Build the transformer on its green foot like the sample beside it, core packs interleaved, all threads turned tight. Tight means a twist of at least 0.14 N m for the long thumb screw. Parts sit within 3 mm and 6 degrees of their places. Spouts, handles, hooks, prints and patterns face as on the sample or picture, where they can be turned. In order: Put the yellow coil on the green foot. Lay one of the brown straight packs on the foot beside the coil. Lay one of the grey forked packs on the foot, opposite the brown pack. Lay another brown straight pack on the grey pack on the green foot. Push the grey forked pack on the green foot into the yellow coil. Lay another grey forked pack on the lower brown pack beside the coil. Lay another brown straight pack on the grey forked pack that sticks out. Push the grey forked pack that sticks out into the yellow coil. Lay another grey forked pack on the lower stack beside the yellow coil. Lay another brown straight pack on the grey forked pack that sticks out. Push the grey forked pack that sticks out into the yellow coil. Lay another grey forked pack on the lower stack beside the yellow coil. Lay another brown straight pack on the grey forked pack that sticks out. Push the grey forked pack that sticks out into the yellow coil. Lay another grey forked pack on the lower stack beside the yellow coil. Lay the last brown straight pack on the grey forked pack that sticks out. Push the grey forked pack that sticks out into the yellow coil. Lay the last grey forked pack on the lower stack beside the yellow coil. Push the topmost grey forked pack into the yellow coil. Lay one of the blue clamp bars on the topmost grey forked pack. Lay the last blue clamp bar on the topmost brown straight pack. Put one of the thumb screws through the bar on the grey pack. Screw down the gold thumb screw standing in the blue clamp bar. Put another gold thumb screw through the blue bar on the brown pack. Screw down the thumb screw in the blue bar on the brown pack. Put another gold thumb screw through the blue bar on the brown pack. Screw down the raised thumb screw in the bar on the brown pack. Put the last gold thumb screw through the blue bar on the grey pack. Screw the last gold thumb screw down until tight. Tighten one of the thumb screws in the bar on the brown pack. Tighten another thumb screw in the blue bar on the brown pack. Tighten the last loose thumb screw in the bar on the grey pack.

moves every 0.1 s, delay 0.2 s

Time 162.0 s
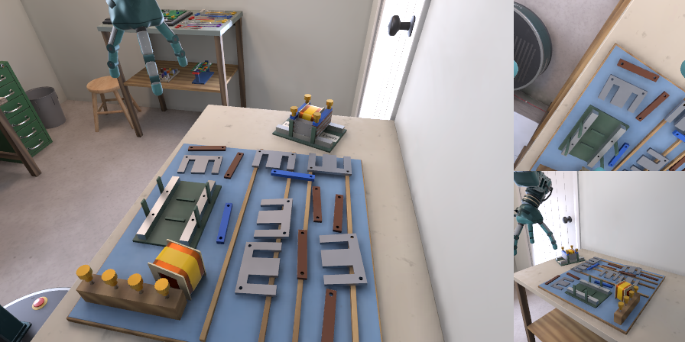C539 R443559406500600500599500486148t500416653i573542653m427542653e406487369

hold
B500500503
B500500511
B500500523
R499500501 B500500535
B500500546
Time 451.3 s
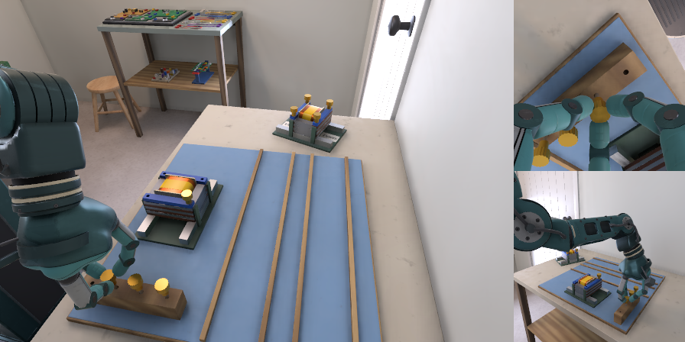C539 R446592308498599514485486598013t500485652i514508652m488507652e386523348

Rt500516492i480488487
Rt500517491i478487486m522487486
R500495500i478487485m522487485
R500489500
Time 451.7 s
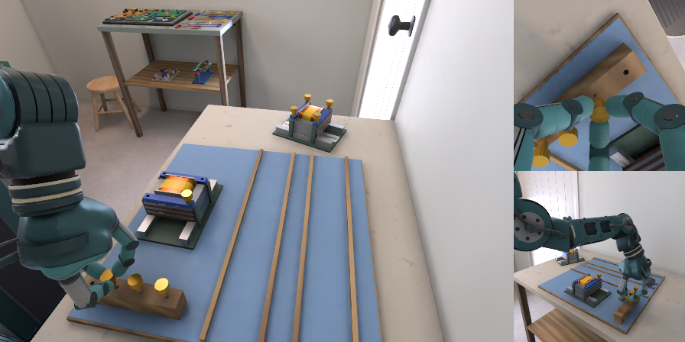C539 R446592308498599514485486598012t500486651i513508652m489507651e386523348

R500483500i479488486m521488486
R500481501
R500481501
R500483500
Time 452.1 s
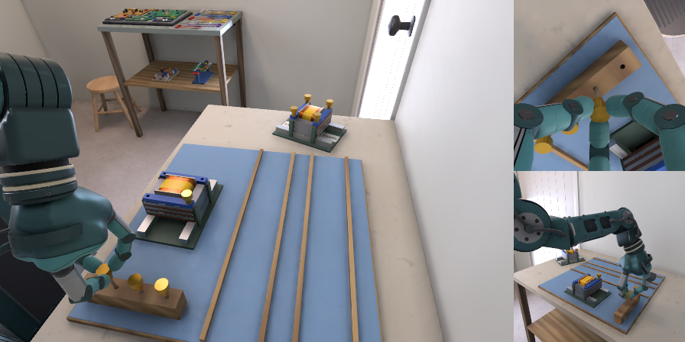C539 R446587308498599514485486598012t500486651i513508651m489507652e386524348

R500488500
hold
hold
R499499501
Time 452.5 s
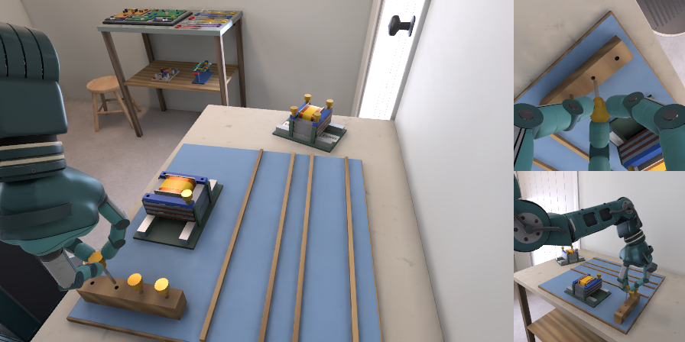C539 R446581308498599514485486598012t500486651i513508651m489507652e386524348

R496493506500499500500
R494487514500497500500
R498482529499494500500
R504480542499490500500
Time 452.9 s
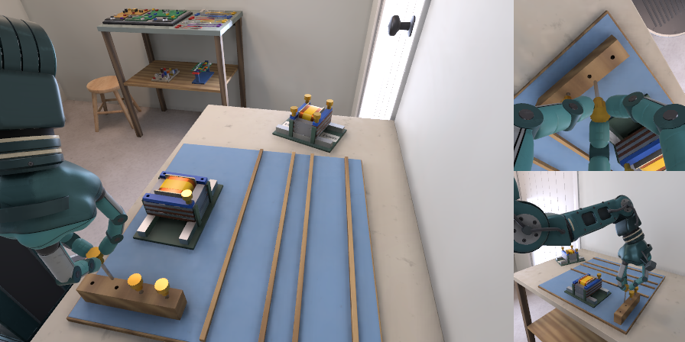C539 R445579310498599514484486598012t500486651i513508651m489507652e385524349

R511482550499487500500
R516485552500486500500
R521488551500485500500
R524491550500485500500
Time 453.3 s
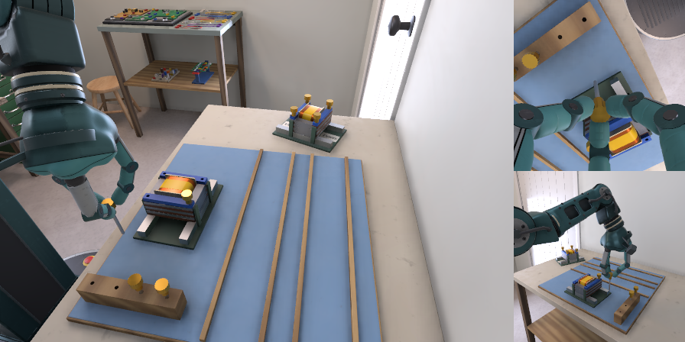C539 R447572327496599511470488595012t500486651i513508651m489507652e382526355

R527494550500485500500
R529497548500485500500
R532503544500486500500
R533509537500488499500
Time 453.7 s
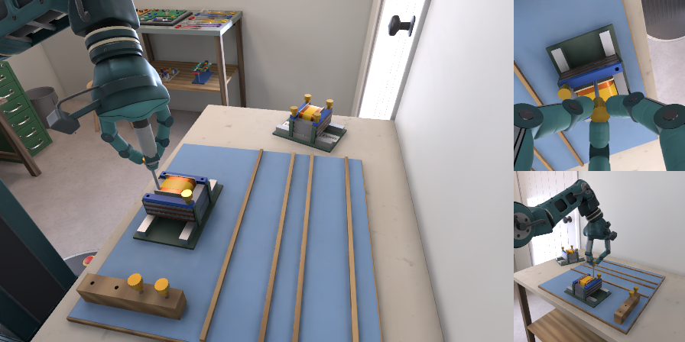C539 R458568348494599509450489586012t500486651i513508651m489507652e387525361

R528512523500492499500
R519512508501496499500
R510507500
hold
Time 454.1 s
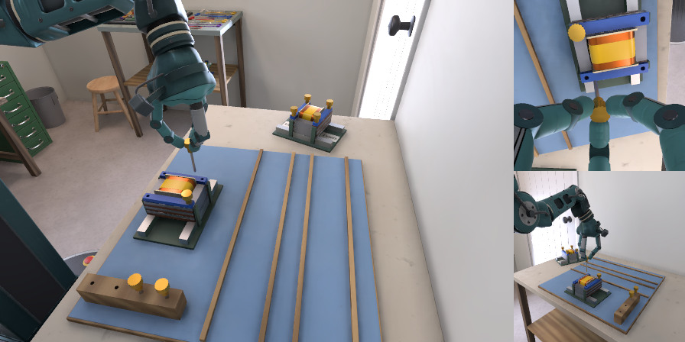C539 R470572361492599508438489578011t500486651i513508651m489507652e397520366

R500500499500500500500
R499500500
hold
R500500500
